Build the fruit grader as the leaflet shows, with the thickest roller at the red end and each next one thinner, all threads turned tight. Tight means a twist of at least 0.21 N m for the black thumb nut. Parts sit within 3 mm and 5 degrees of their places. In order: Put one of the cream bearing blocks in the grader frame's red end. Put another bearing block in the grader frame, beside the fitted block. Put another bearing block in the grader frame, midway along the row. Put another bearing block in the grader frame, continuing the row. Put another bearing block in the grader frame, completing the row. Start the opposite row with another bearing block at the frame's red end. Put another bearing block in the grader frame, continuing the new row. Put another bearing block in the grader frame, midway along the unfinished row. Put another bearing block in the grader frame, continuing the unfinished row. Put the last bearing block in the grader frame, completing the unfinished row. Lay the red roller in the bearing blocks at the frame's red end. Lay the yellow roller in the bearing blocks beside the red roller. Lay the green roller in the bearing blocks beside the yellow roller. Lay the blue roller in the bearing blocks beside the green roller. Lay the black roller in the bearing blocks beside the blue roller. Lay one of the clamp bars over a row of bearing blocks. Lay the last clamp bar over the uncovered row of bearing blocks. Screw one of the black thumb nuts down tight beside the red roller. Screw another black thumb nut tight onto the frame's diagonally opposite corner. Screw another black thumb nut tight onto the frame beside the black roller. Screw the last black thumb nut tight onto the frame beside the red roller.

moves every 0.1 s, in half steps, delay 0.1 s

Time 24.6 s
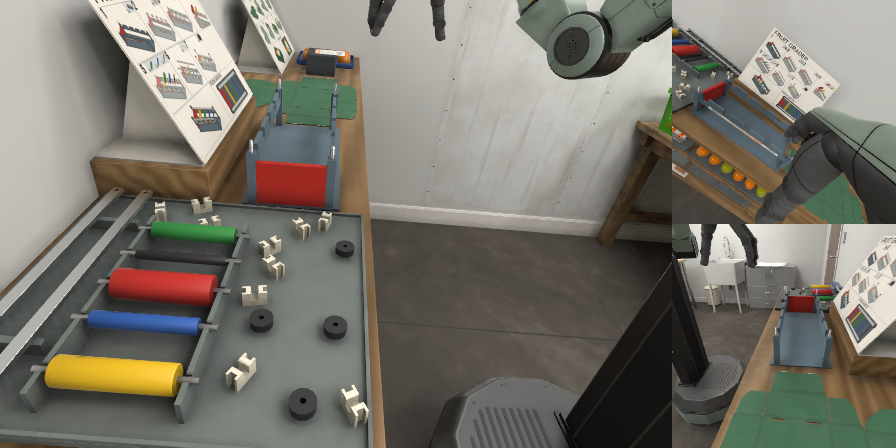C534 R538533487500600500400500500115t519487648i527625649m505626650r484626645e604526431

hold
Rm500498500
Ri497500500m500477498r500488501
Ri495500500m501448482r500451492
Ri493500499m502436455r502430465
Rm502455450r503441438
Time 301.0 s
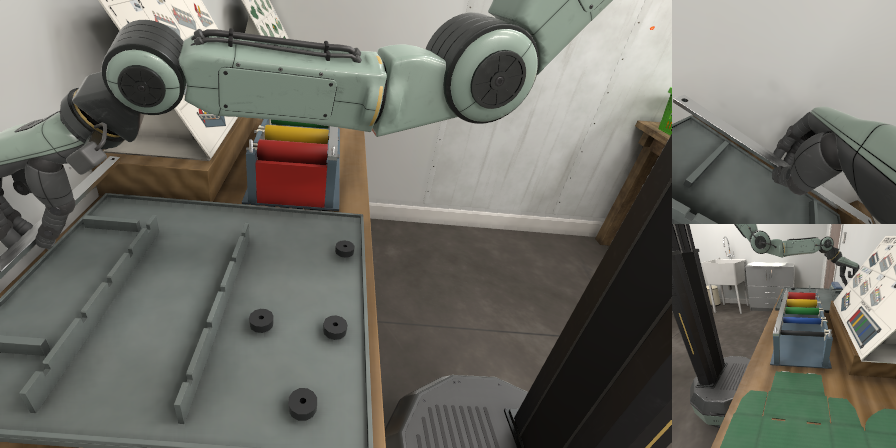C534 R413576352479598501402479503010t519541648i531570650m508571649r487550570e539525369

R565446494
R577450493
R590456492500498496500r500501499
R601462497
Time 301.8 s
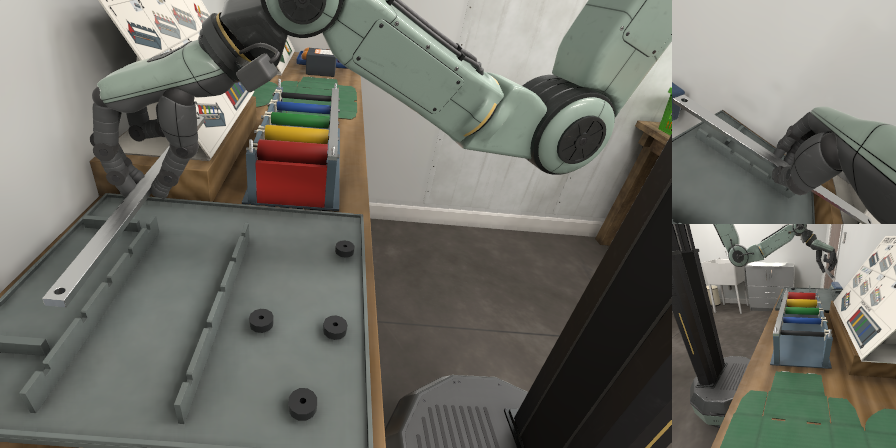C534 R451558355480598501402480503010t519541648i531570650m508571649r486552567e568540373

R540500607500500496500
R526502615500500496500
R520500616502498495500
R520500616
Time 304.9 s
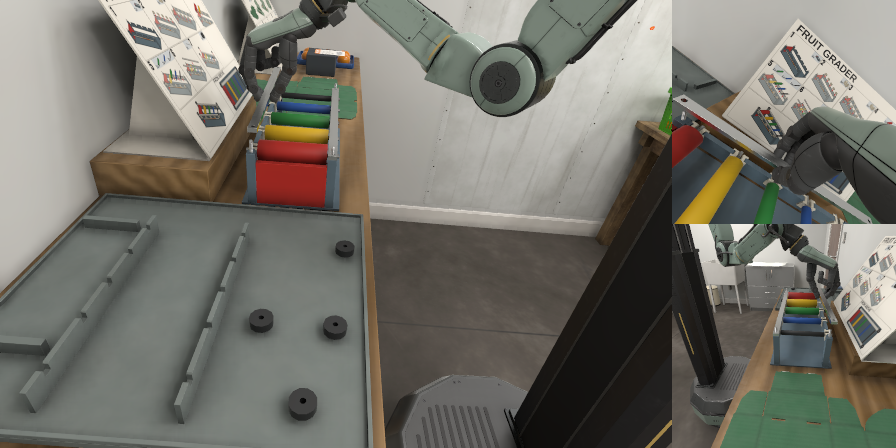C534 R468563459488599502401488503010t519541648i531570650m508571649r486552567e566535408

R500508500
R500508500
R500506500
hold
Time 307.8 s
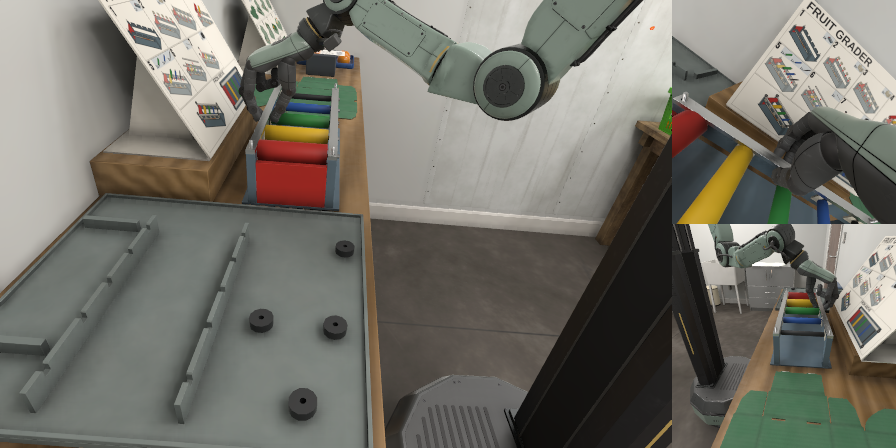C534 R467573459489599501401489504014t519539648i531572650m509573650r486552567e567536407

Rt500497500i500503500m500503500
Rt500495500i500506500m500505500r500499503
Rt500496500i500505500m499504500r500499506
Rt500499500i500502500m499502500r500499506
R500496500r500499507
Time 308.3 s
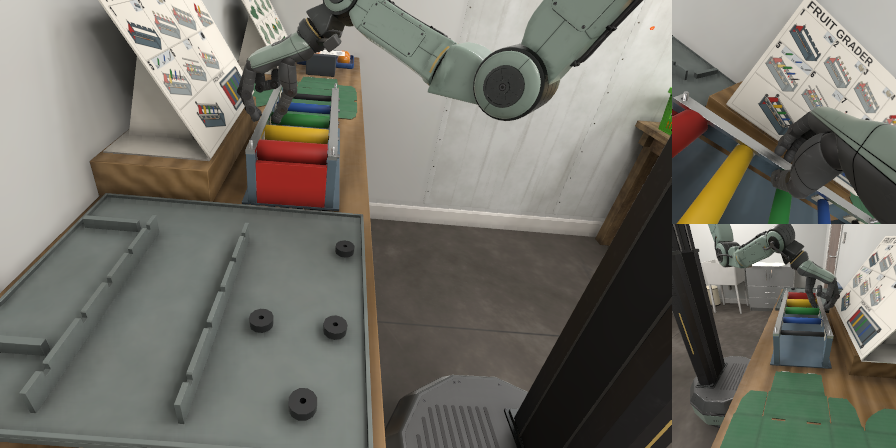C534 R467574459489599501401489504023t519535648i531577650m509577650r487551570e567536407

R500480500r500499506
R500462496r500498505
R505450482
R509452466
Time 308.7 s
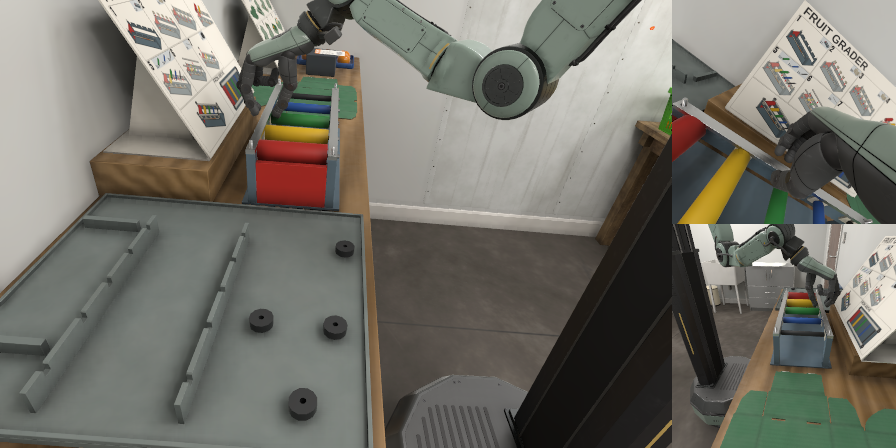C534 R467569459489599501401489505023t519535648i531577650m508578650r487549578e567536407

R511474456
R511496456
R506504473
hold
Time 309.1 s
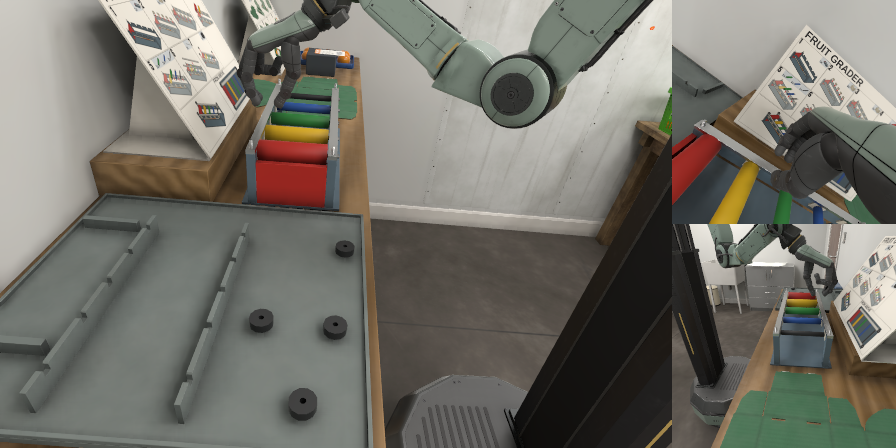C534 R470563450489599502401489504023t519535648i531577650m508578650r487548579e570538403

hold
hold
Ri499501500
Rt500495501i499507502m500496497
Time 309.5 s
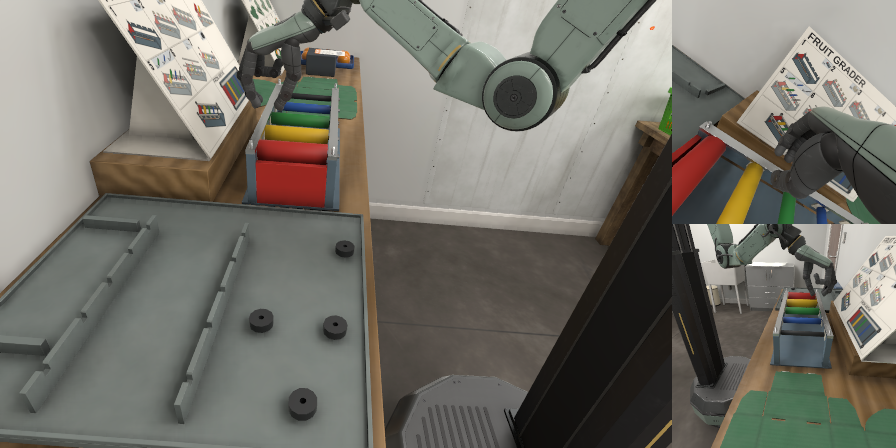C534 R470563450489599501401489504023t519535648i531577650m508578650r487548579e570538402

Rt500480503i497523503m498482483
Rt500466502i495533502m499476463
Rt501463499i493537497m500484454
Rt501473496i494525495m502493461
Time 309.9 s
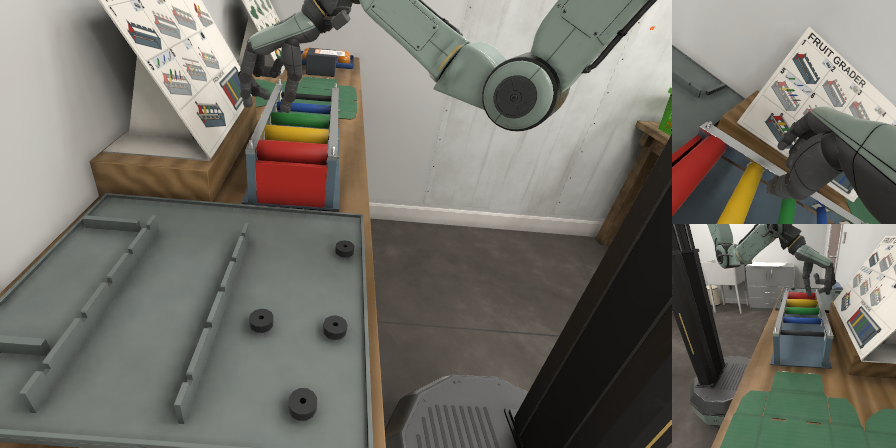C534 R470563450489599501401489504044t519516652i528600653m506559630r487548579e570538402

Rt500484496i494513496m501500480
Rm500499491
Rm500500497
hold
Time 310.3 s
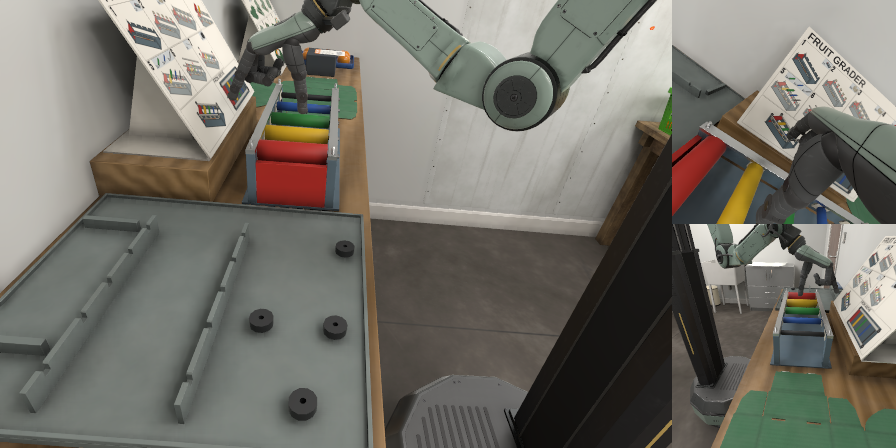C534 R470563450489599501401489504082t519488647i520625648m508553591r487548579e570538402

hold
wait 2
R510500483500496500500t500507502i500498501
R521500463502490499500t500511502i500495502
R531498441501482497500t500513501i500492501
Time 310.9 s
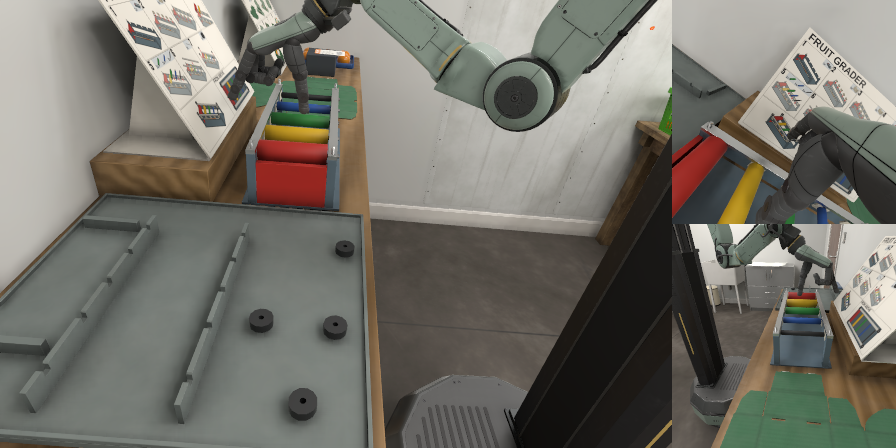C534 R471563448489599501401489503081t519488648i520625648m508553590r487548579e571539402

R541498423500474496500t500512500i500490501
R548498409500464496500t500510500i500491500
R553498401500456496500t500509500
R555498396500448496500t500510500i500494499
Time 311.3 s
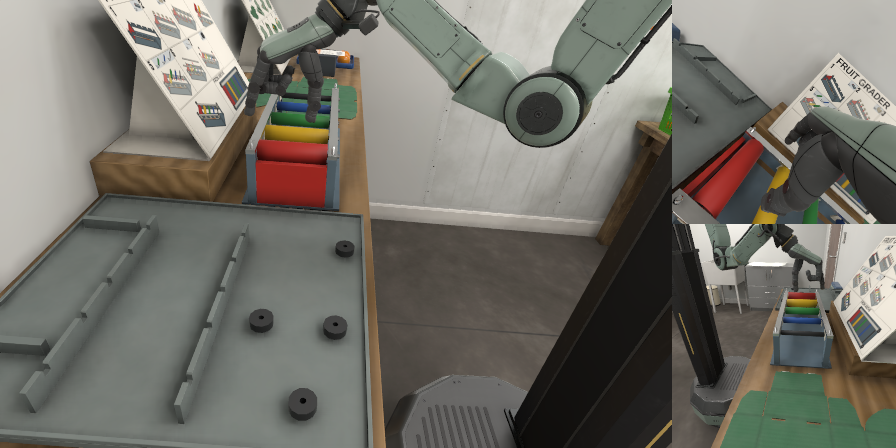C534 R479563432491600501402492484059t519504649i520612651m508553590r487548579e577542395

R556498393501444493500t500511500i500492500
R556498393501444493500t500510500i500490500
R557498395499446494500t500509500i500490500
R557500395499448492500t500508500i500490500
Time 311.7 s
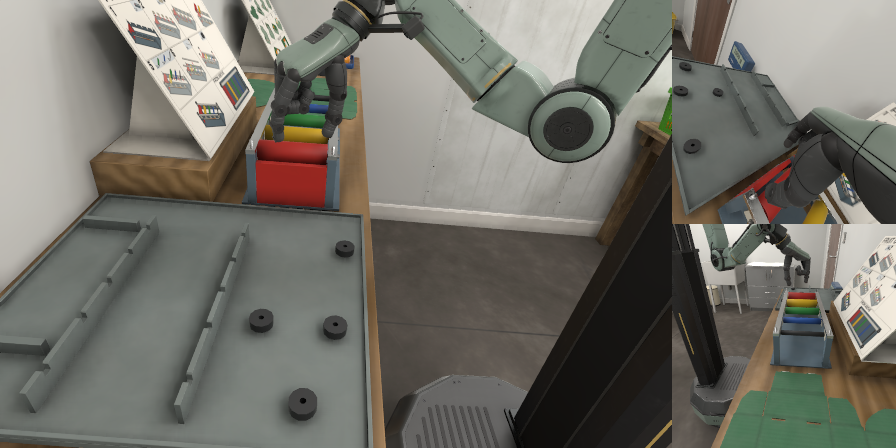C534 R492562409494600501416496446041t519517649i520602650m508553590r487548579e584544389

R555506396499450494500t500506500i500490500
R547532408499458494500t500502500i500494500
R539560424498466494500t500502500i500495500
R524578455498478496500i500496499
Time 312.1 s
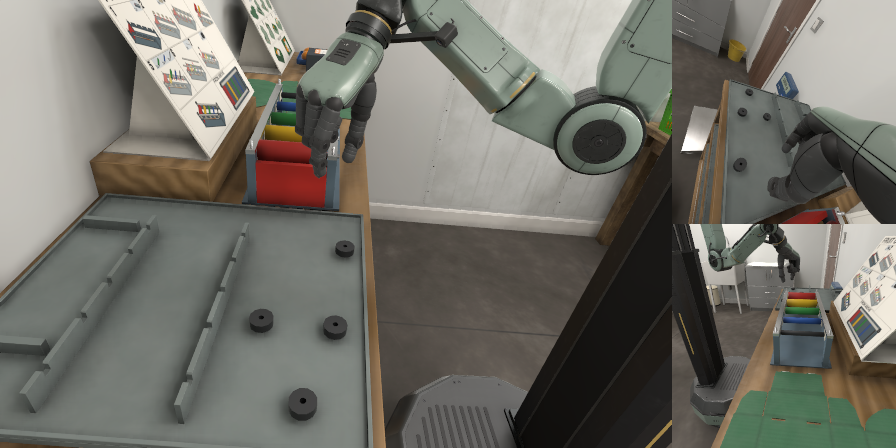C534 R504565387498600501440500420028t519525649i520590650m508553590r487548579e590545383

R509582481497490499500t501510498i501488498m500500497r500501498
R503570497t500501500i499499500m500500499r500501500
R500552500t500507499i500494499m500500499r500500499
R502528499t499496501i499504501m500500502r500500501
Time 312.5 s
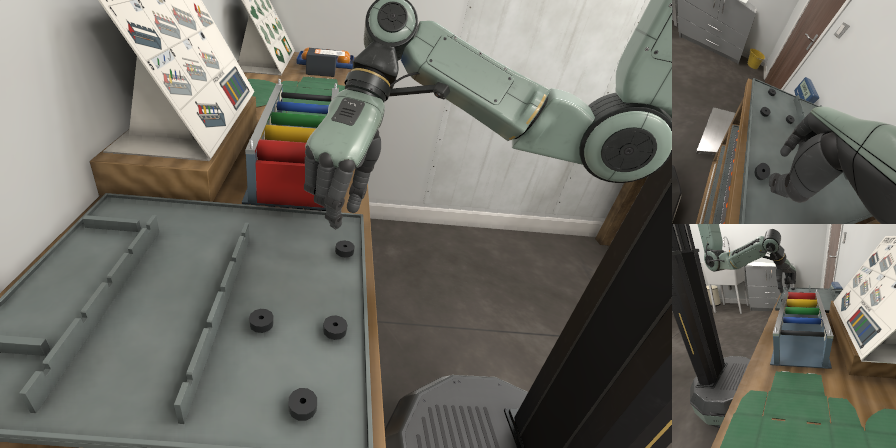C534 R507582380500600500449500414018t520530648i520582649m508553588r487549578e596545380

R502508499
Rr500500501
Rt500498500
hold
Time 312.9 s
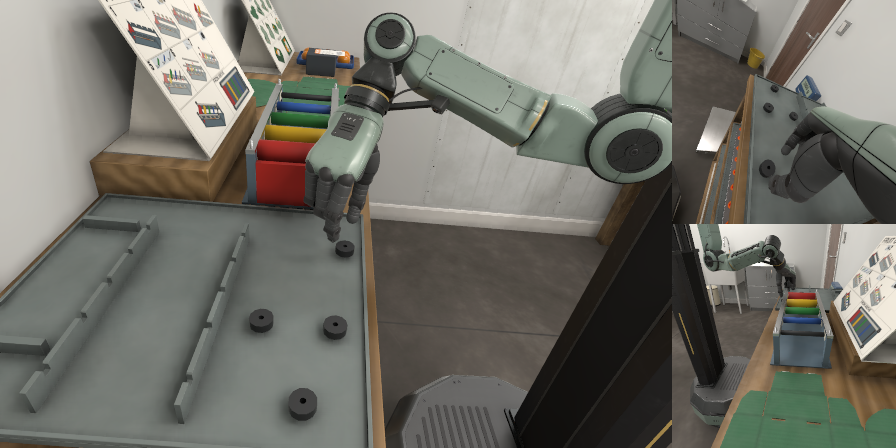C534 R507586380500600500449500414023t519527649i520586650m508552590r487549579e597545380

hold
R501518497
R504538494
R506544493
R506538493
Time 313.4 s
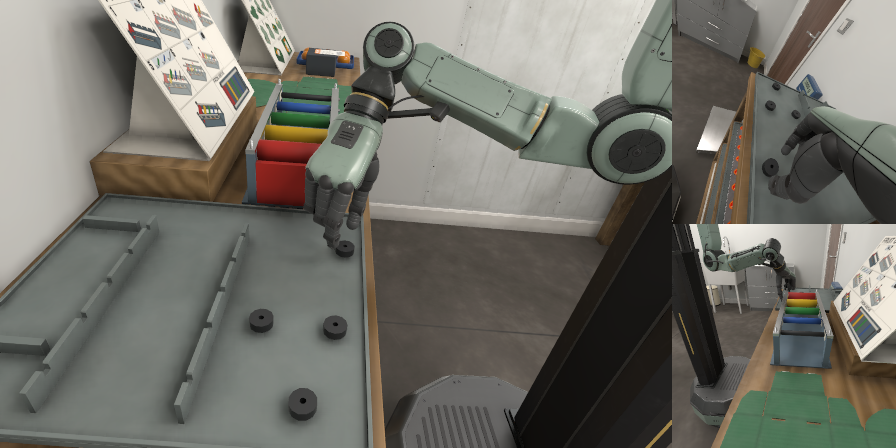C534 R507590380500600500449500414024t519526649i520586650m508552590r487549579e598545379

R503522497
hold
hold
Rt500503500i500497500
Rt501506500i501494500
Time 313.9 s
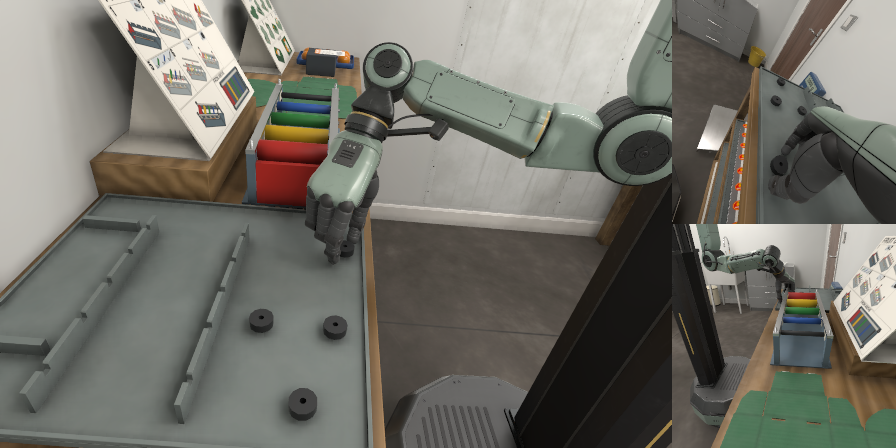C534 R508595379500600500449500414024t519526649i520586650m508552590r487549579e600545379

Ri501494500
Rt500505500i500494500
Rt500504500i500494500
Rt500504500i501494500
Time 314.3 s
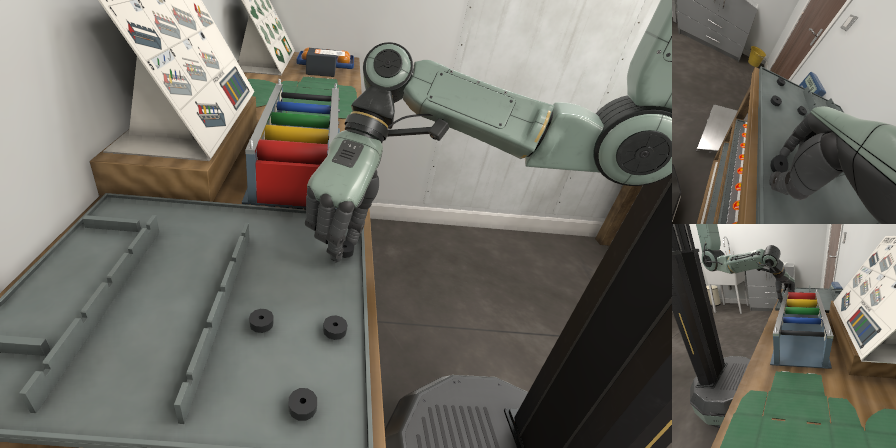C534 R508595379500600500449500414014t520533649i520579650m508552590r487549579e600545379

Rt500500499i500498500
Rt500505498i501494498m500500499r500500499
Rt501510497i501490497m500499496r500500496
Rt501514497i502488496
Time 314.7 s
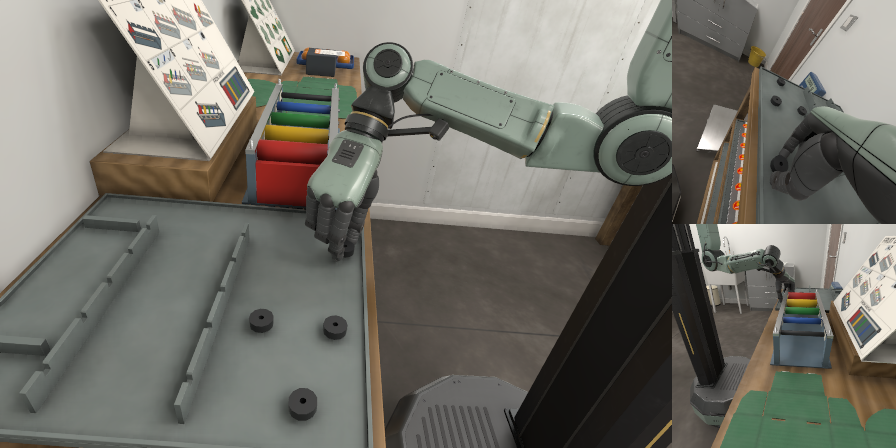C534 R508595379500600500449500414012t519534648i521577650m508553589r487549579e600545379

R500496500m500500496r500500496
R500480500m500500496r500500497
R497462503502502499500m500500496r500500497
R482442514502512499500t502512497m500500496r500501497
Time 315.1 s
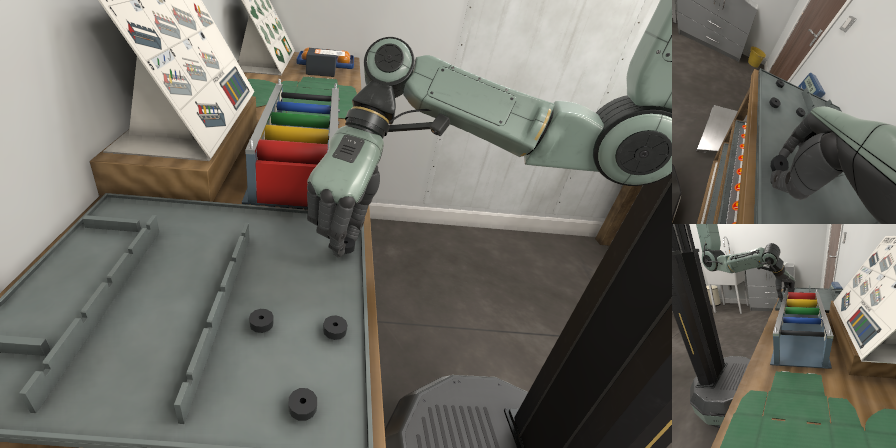C534 R508592379500600500449500414010t519535648i521576650m508552584r487549574e600545379

R467430530500524500500
R445434550500536500500i501488497m500500496r500501497
R426444565500548500500
R416452573500554500500m500500497r500501497
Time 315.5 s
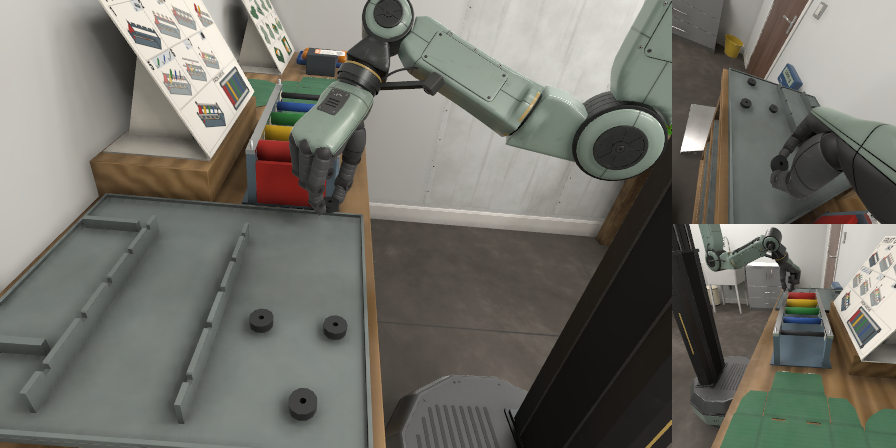C534 R499578387500600500431500427010t520535648i521576650m508552579r487550570e594545381

R414454574500556500500m500501498
R416456573500556500500
R420458572501552502500
R426464565503542501500
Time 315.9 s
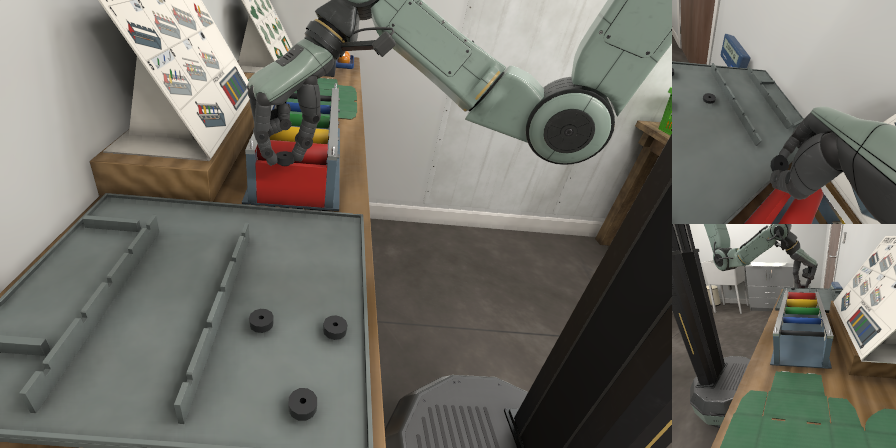C534 R480568404501600499407500462011t520535648i521576650m508553577r487551568e580543387

R435472556503530501500
R452490540503518501500
R470506526
R486508513
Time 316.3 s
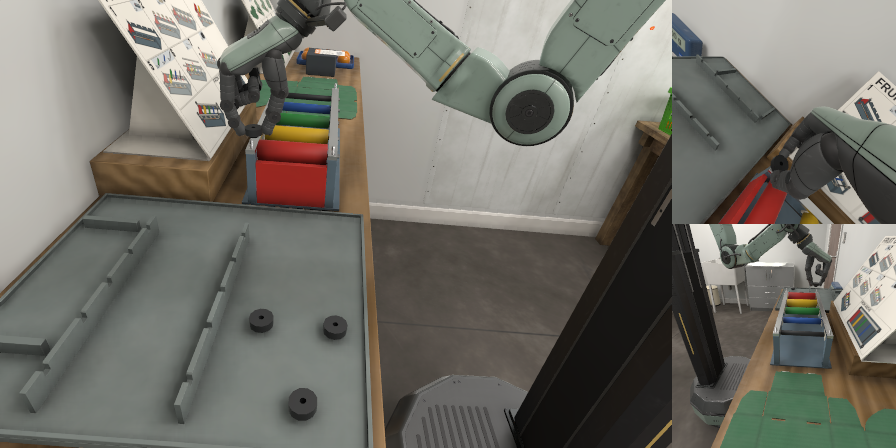C534 R468564415501600499402501481011t520535648i521576650m508553576r487551568e569540393

hold
R500502500501500502500
hold
hold
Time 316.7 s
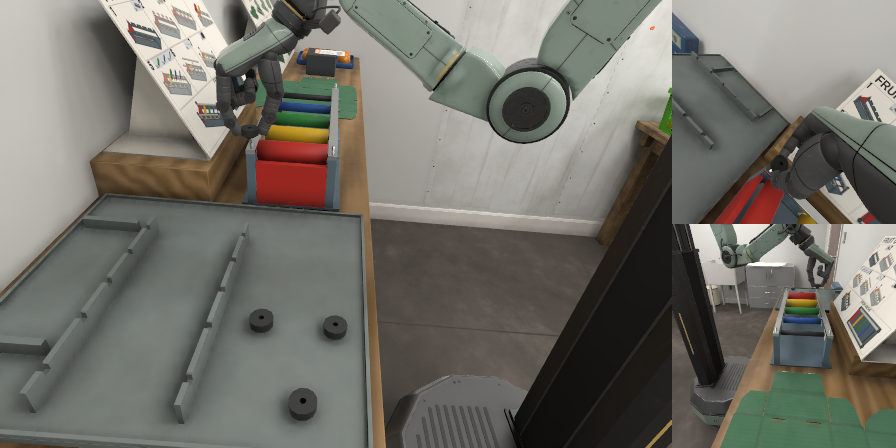C534 R466564416500600500402500481011t520535648i521576650m508553576r487551568e567539394

R502500499499500503500
R503502501
R503504501
R500506500
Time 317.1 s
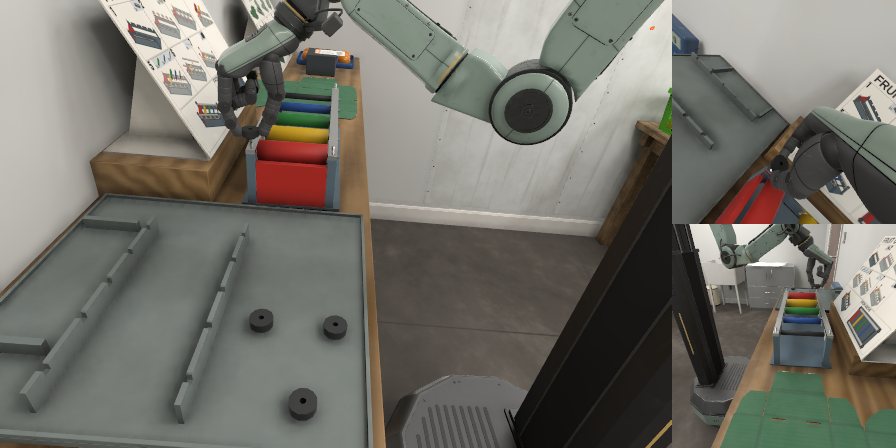C534 R467565416499600499402499481011t520535648i521576650m508553576r487551568e568540393

R500508500
R500510500
R500510500
R500508500
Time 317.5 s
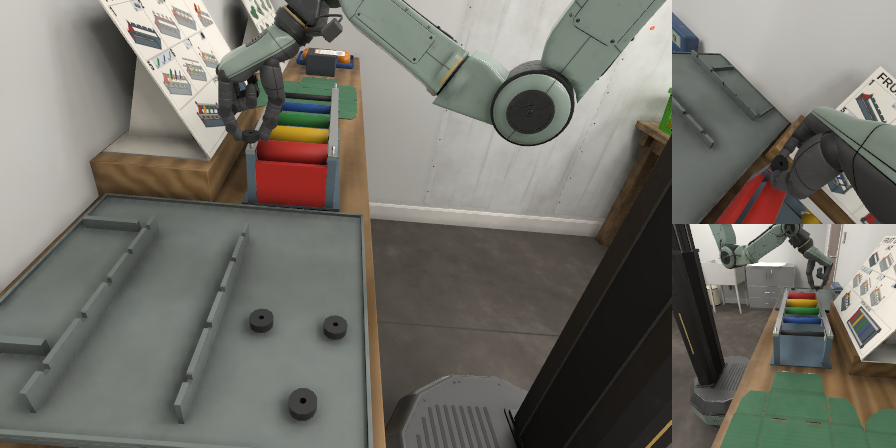C534 R467567416499600499402499481011t520535648i521576650m508553576r487551568e569540393

R500508500
R500508500
hold
hold
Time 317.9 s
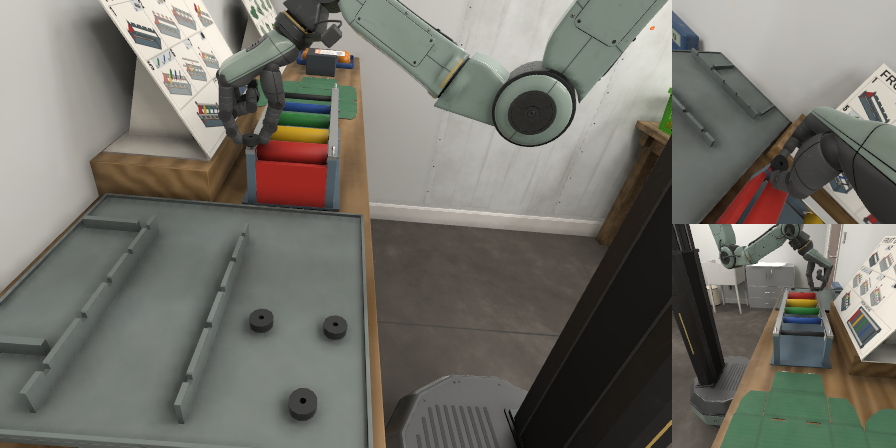C534 R467568416499600499402499481011t520535648i521576650m508553576r487551568e570540393

R504500498t501506499i501494499
R507496501501500497500t500499500i500499500
R514498518i500500499
R521498534t500498500i500499499
R532500534t500498500i500497499
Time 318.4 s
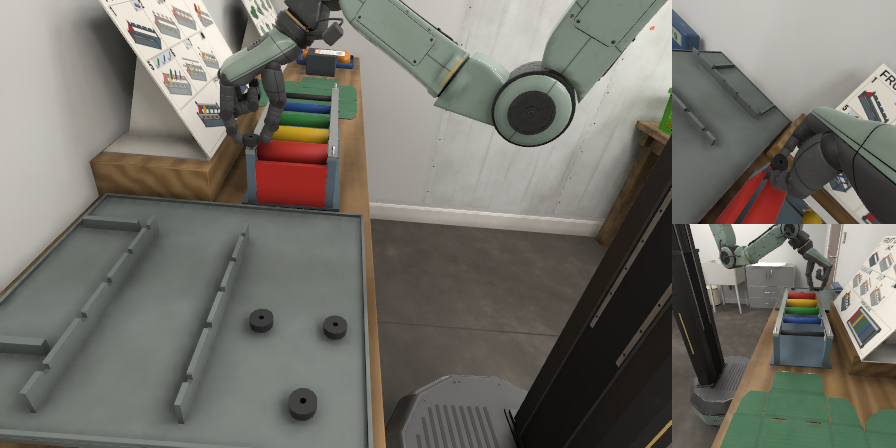C534 R468568417500600500402500481013t520535648i520581651m508553576r487551568e570540393

R541500524t500498500i501495499
R545500502t500495500i500498499m500500501r500500501
R540500483t500495500i500501499m500499506r500498505
R527500467i499505500m500500507r500497507
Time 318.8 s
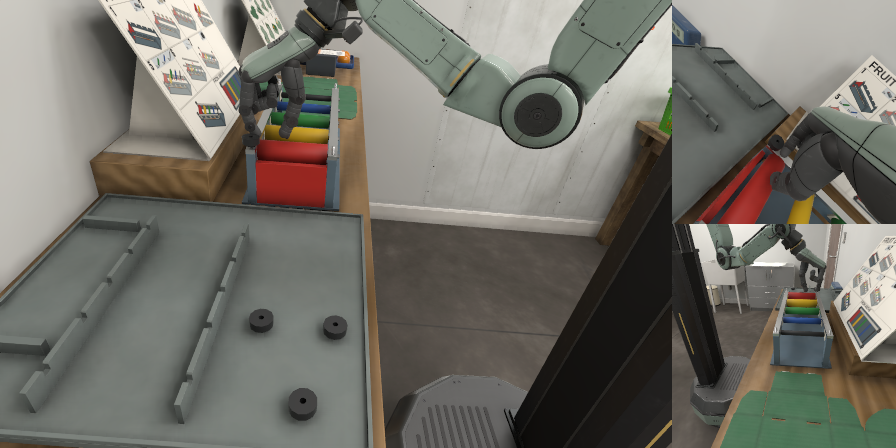C534 R476568422500600500402500481016t519532648i520580650m508553577r487551568e574541393

R510500458m500499504r500498508
R491502460i499504500m500500503r500500506
R475502467i499505500m500500503r500501504
R462502482
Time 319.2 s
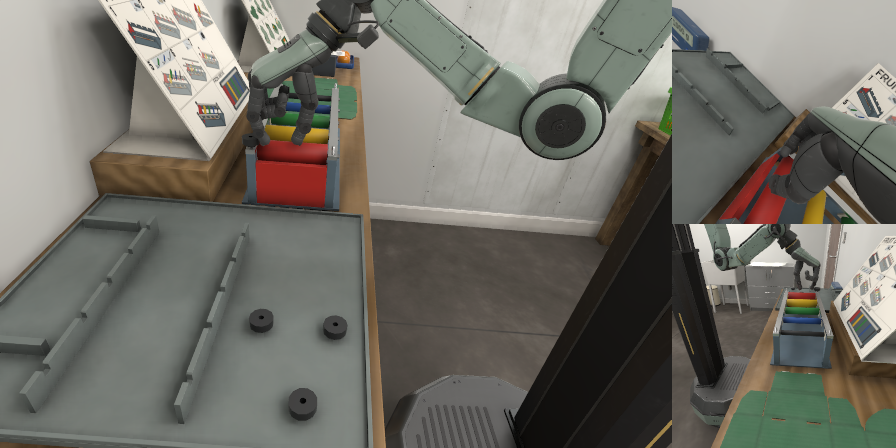C534 R479568414500600500402500481020t519528648i520582649m508552583r487548577e579543389

R455500498i499506501m500500503r500500501
R460500517
R470500532i499504501m499500503r500500501
R490498542m499500503
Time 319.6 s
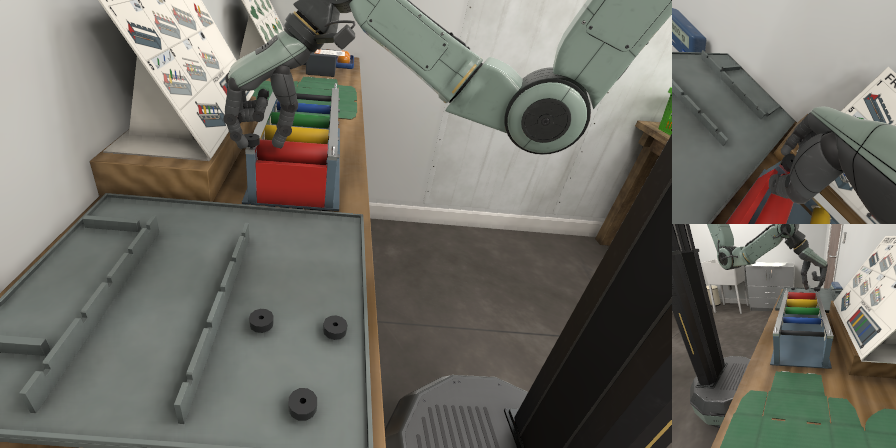C534 R471568413501600500402501481022t519528648i520587650m508552587r487549579e572541391

R507498541i500498500
R524500531i500497500
R537500519i500496500
R539500500
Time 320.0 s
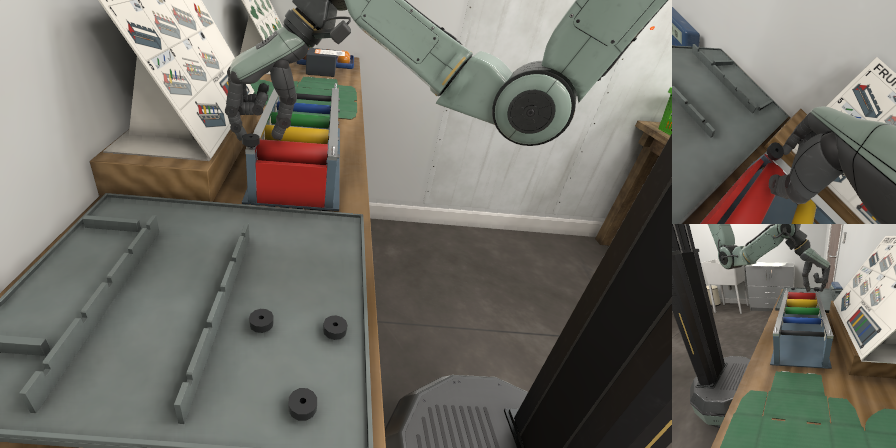C534 R471568421500600500402500481023t519528648i519588650m508552589r487549580e571540394

R539500483i501495499
R529500466i501494499
R513500455i501496499
R491502454
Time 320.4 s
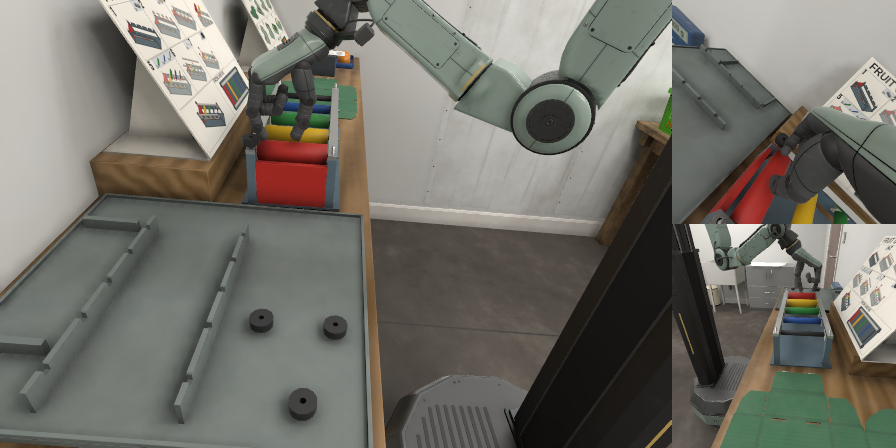C534 R479568420500600500402500482020t519528648i520583650m508552589r487549580e578542391

R473502464i500501500
R463502481i499502501
R461502500i499502501
R464498518
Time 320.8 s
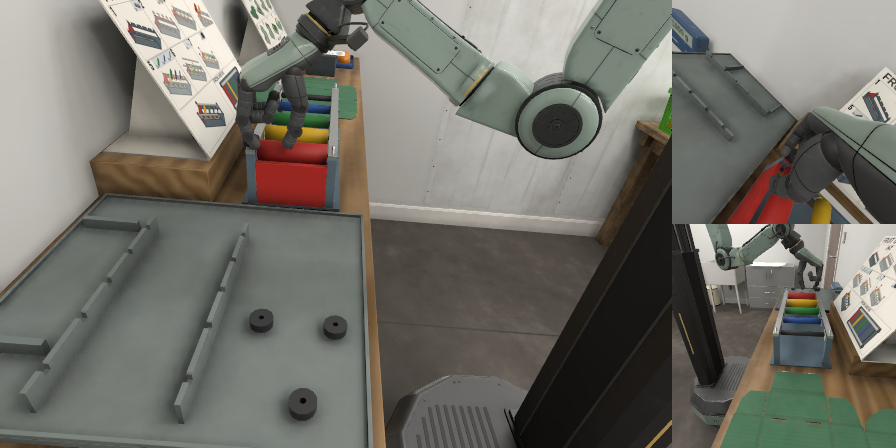C534 R475568412500600500402500481020t519528648i521582649m508552590r487549580e576542390

R472498532i499504500
R488500542
R505500546
R524500535i499499500
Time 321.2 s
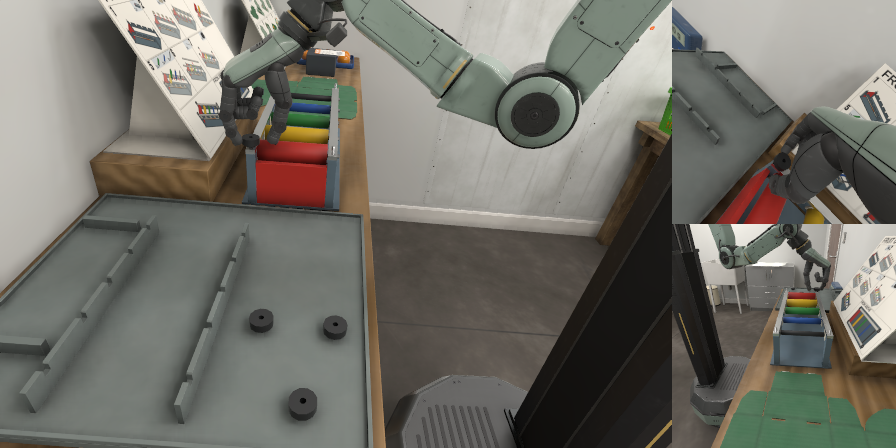C534 R469568417500600500402500481022t519528648i520587650m508552590r487549580e570540393

R537498521i499498500
R542498501
R539500483i500496499
R527502467
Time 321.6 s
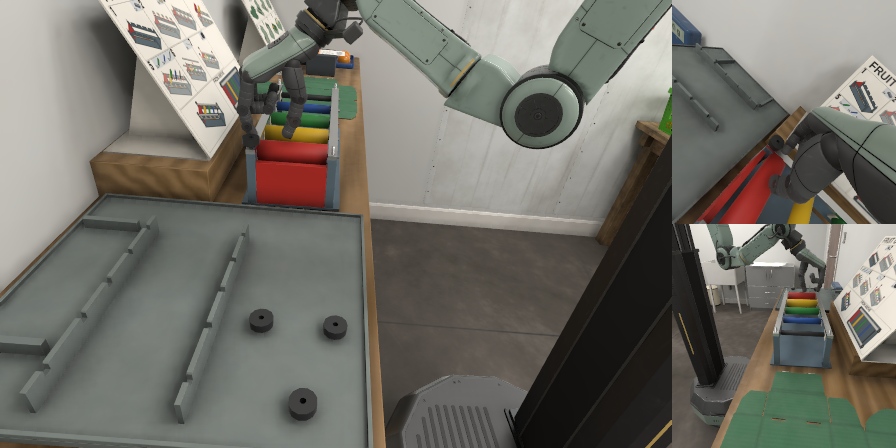C534 R476568422500600500402500481022t519528648i519587650m508552590r487549580e574541393

R511502456
R492502456
R473502464
R461502480i499502501
